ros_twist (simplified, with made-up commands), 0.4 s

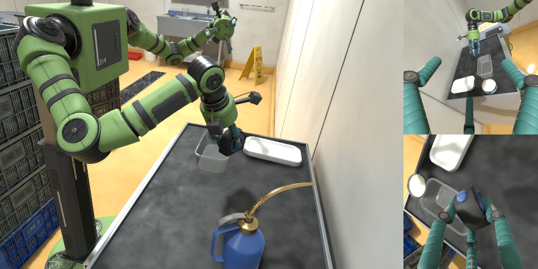R 556 -140 1082, 27 43 -86, 85 -53 0, 46. L 451 242 1279, 19 -97 -18, -98 -20 1, 102. Camera 609 -799 1448, -17 86 -48, 97 24 8

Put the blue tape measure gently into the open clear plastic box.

right_twist: {linear: {x: -0.071, y: 0.095, z: 0.011}, angular: {x: 0.01, y: -0.01, z: 0.72}}
right_gripper: {position: 0.036}
left_twist: {linear: {x: 0.000, y: 0.000, z: 0.000}, angular: {x: 0.00, y: 0.00, z: 0.00}}
left_gripper: {position: 0.102}
